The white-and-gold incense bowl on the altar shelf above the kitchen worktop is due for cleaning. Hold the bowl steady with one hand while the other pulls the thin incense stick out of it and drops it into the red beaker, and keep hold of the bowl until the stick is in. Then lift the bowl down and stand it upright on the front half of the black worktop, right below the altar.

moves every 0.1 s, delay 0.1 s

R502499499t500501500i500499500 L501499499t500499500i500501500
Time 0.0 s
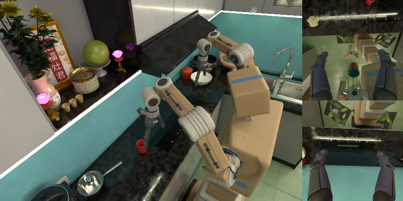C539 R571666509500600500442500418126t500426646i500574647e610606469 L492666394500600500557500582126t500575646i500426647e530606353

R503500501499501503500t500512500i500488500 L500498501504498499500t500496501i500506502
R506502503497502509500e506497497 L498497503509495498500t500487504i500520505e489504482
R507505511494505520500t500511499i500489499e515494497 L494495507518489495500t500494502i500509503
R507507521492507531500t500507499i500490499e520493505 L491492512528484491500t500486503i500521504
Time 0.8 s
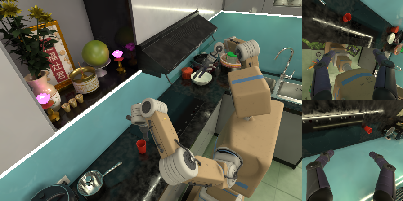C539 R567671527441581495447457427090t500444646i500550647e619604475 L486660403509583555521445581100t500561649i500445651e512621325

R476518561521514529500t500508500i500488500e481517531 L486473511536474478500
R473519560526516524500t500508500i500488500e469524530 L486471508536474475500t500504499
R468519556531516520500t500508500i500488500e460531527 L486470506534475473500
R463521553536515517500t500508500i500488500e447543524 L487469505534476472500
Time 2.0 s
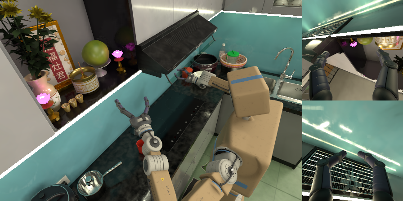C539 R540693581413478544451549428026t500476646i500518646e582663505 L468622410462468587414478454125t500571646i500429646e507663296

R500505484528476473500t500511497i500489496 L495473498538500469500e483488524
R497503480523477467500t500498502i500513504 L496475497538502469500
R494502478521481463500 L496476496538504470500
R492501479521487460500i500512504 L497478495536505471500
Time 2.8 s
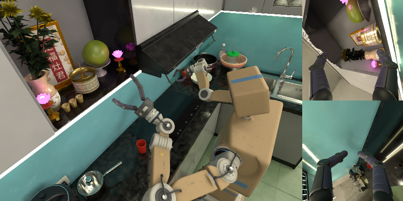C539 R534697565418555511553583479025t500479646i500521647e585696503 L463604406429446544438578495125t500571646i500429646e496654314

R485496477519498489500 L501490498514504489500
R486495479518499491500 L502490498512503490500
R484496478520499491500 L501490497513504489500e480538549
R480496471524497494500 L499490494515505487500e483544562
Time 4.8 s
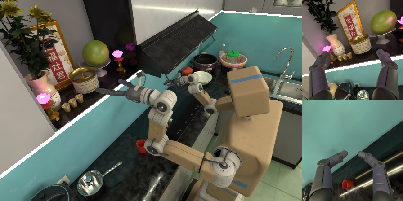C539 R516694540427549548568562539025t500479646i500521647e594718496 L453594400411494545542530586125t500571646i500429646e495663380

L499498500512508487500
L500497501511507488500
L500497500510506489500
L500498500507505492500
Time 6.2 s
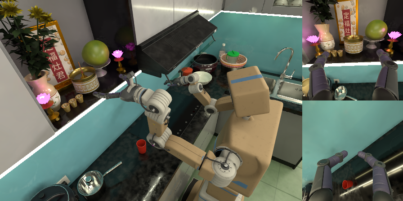C539 R517693540427549548568562539025t500479646i500521647e594718496 L452593400418503557557501582125t500571646i500429646e499656384

L489501510500500499500
L478503519
L469504526500500499500
L464505530
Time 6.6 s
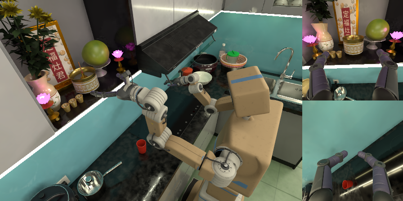C539 R517693540427549548568562539025t500479646i500521647e594718496 L447594405418504557558500582125t500571646i500429646e499657384

L464505529
L467504526500500500500
L469502523
L473500521
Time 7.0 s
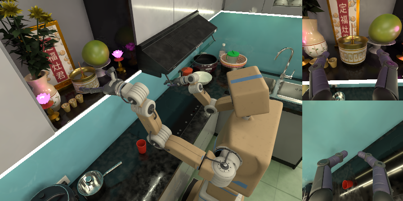C539 R516694540427549548568562539025t500479646i500521647e595718496 L431597417418506558558500582125t500571646i500429646e499657385

L475500519
L482500514
L489499508
L496499503
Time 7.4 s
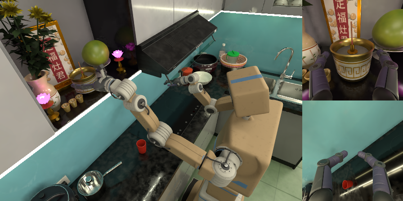C539 R517693540427549548568562539025t500479646i500521647e595718496 L420598424419506558558499582125t500571646i500429646e500653384

hold
hold
hold
Lt500494500i500506500
Lt500487500i500512500
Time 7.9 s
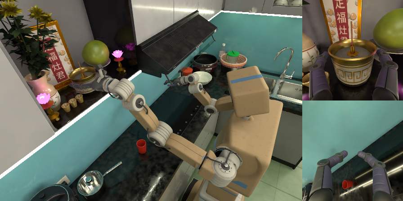C539 R517693540427549548568562539025t500479646i500521647e595718496 L419598425418506558558500582125t500571646i500429646e500653384

Lt500488500i500512500
Lt500491500i500512500
Lt500497501i500507501
Lt500489503i500526502
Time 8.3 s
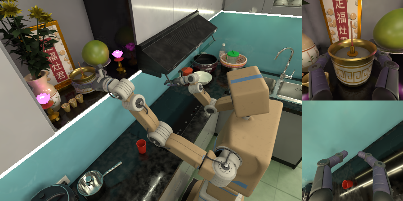C539 R517693540427549548568562539025t500479646i500521647e595718496 L419598425418506558558500582105t500561646i500439646e500653384

Lt500475502i500544498
Lt500470501i500549495
Lt500466499i500550492
Lt500464498
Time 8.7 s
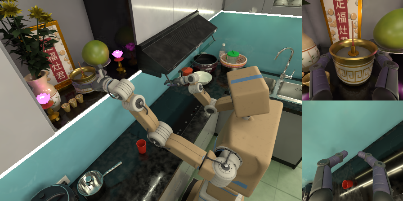C539 R517693540427549548568562539025t500479646i500521647e595718496 L419598425418506558558500582101t500561647i500443647e500653384

hold
Lt500465498
hold
L501498500
L502494500
L504490498
L513484491
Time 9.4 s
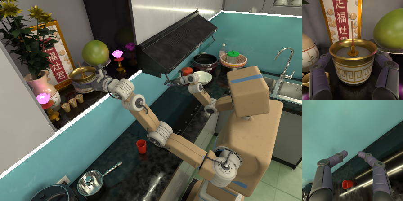C539 R516693540427549548568562539025t500479646i500521647e594718496 L418598425418506558558500582101t500560647i500443647e500652384

L525482483
L537484475
L545491471
L549496471
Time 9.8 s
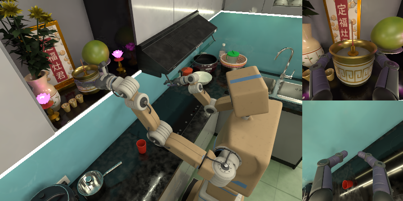C539 R516693540427549548568562539025t500479646i500521647e595718496 L426593420418506558558500582101t500560647i500443647e500652384

L550498473
L551499476
L549499479
L538499485e502501503
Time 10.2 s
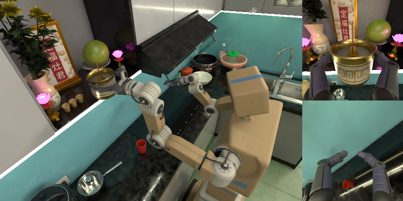C539 R516693540428549548568562539025t500479646i500521647e595718496 L446593409418505557557500582101t500560647i500443647e499656384

L525499490e502500503
L513498496
L505497499500500500500
hold
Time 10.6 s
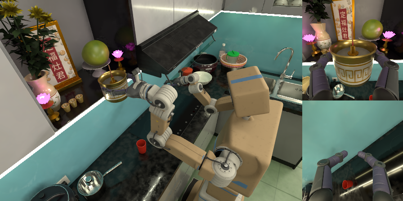C539 R517693540427549548568562539025t500479646i500521647e594718496 L457593404418505557557500582101t500560647i500443647e499655384

hold
hold
hold
L503497500
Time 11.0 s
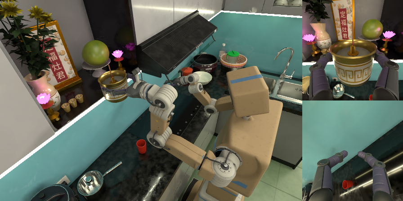C539 R516693540427549548568562539025t500479646i500521647e595718496 L457593404418506557557500582101t500560647i500443647e499655384

L503497500
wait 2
R502500499 L503499500
R502505499e498507498 L503504500e498508498
R502513499e497514499 L502512500e498516497
R501520500e497520500 L501519499e497523496
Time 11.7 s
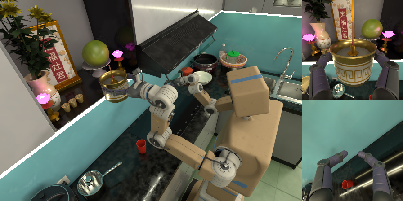C539 R517694539427549548568562539025t500479646i500521647e595719496 L458594405418505557557500582101t500560647i500443647e499656384

R501525500e498523498 L501524499e497527498
R502526499e499524497 L502525500e497528498
R502524499e498523498 L503522500e498526499
R502521500e497521499 L503520499e499524499
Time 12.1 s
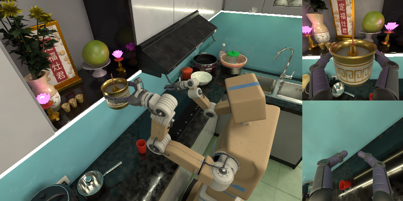C539 R516705539427549548568562539025t500479646i500521647e595728496 L457605405418506557557500582101t500560647i500443647e498666382

R502522500e497521499 L502521499e499524499
R502520499e497520500 L502519500e499523499
R502520499e497521499 L502519500e499523499
R502520500e497521499 L502519500e499523500
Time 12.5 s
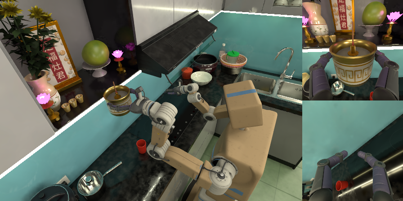C539 R516714539427549548568562539025t500479646i500521647e595737496 L457614405418506557557500582101t500560647i500443647e497676382

R502521500e497521499 L502519500e499523500
R502516500e496518502 L503515500e499518499
R502510499e496512504 L503509499e500512499
R502502499
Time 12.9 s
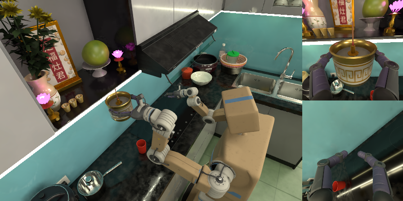C539 R516723540427549548568562539025t500479646i500521647e594746498 L457623405418506557557500582101t500560647i500443647e496684381

hold
hold
hold
hold
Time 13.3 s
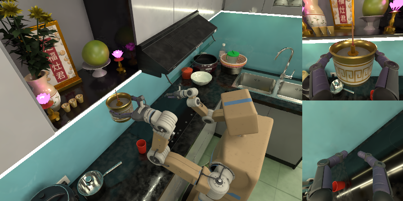C539 R517724540427549548568562539025t500479646i500521647e594747499 L458624404418506557557500582101t500560647i500443647e496685381

hold
Le497502495
Le495499490
Le494497486
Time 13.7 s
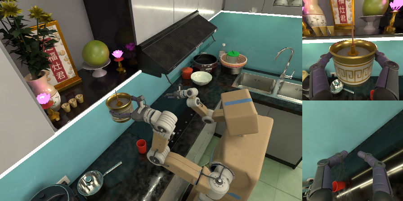C539 R516724540427549548568562539025t500479646i500521647e594747499 L458624405418506557557500582101t500560647i500443647e496685380

Le495496486
hold
Re499505493
hold
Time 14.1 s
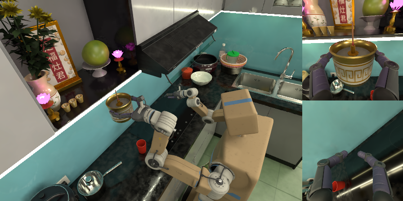C539 R516724539427549548568562539025t500479646i500521647e594747499 L457624404418505557557500582101t500560647i500443647e494683375

Re499507490
L503497500
Re498506489
hold
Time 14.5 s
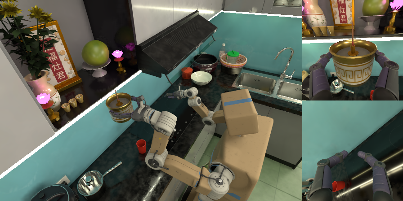C539 R517724539428549548568562539025t500479646i500521647e594749497 L457624404418506557557500582101t500560647i500443647e494683375

R500498498501499501500e497504491 L503500501
R498496495504498501500e498503493 L504505504
R494493489507496501500e500503495 L506515509e495516498
R490489482511493502500 L508527516
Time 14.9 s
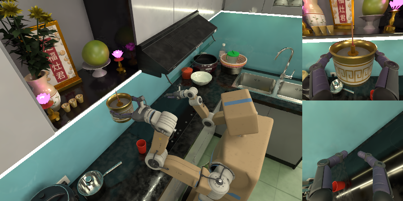C539 R516723539427548549567562541025t500479646i500521647e594751494 L458625405418506557557500582101t500560647i500443647e494684375

R486485477514491503500 L510537520500501501500
R484483474516490504500 L512543524
R484483474516489504500 L512544524
R484482472516489504500 L513545525500501500500
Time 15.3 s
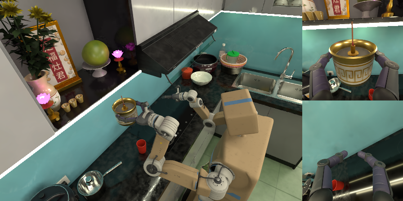C539 R510718530420536548560555558025t500479646i500521647e596752494 L461640413418505558558500582101t500560647i500443647e490697372

R485482471516488504500 L513544525500502500500
R486482471516488504500 L512545525
R486482470515487503500 L512545524499504500500
R486481470514487503500 L511545522500507500500
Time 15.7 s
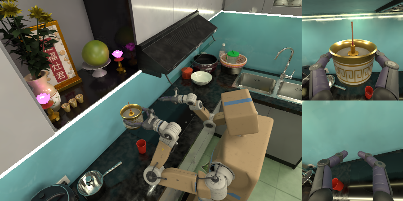C539 R503711518411522541546542578025t500479646i500521647e595753493 L465659424419505559559500581101t500560647i500443647e489712368

R487481468514486504500 L512545521500512500500e516551506
R489481468514486504500 L510541518500515500500
R490480467513485503500 L509538515499517500500
R492479468512484502500e481486484 L506533511500517500500
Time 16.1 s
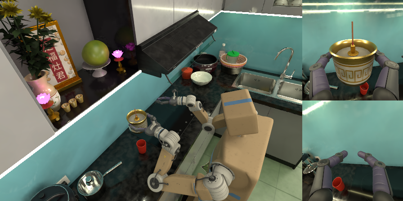C539 R497703505404511527529526592025t500479646i500521647e590753484 L469679432429505570571500571101t500560647i500443647e495732370

R494480467511483502500e483481499 L504528509500517500500
R496480466510483501500e485477511 L504525509499516500500e550504549
R497480464508482500500e485472515 L504519507499514500500e531496532
R499479463507480499500e486467522 L503512504500510500500e517494518
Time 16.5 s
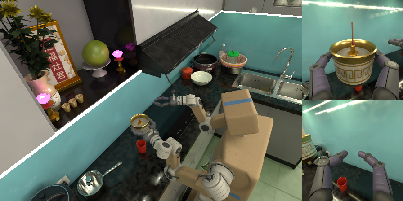C539 R494695491400505506507511599025t500479646i500521647e583746481 L471692437449505586586500551101t500560647i500443647e518744392

R502480464505480498500e490465528 L502504501500505500500
R505480463504480497500e495463533 L502500500500502500500
R507480464503480496500e498463532 L503497500
R507481464503480496500e499463527
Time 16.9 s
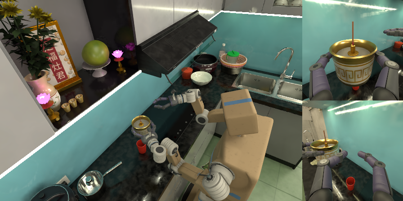C539 R494688475402506480480503598025t500479646i500521647e579733490 L471696438458505590591500543101t500560647i500443647e522743396

R503481462503480497500e500464523
R496482459503480497500e498463516
R486487461502484497500e493469501
R477493465501490498500e490478490
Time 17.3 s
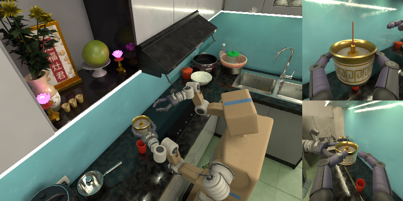C539 R494681458412512455454500589025t500479646i500521647e578718498 L471696438457505590590500543101t500560647i500443647e522743396

R474498472501495500500e489487484
R479500483e493493489
R488500492e496497493
R496499498
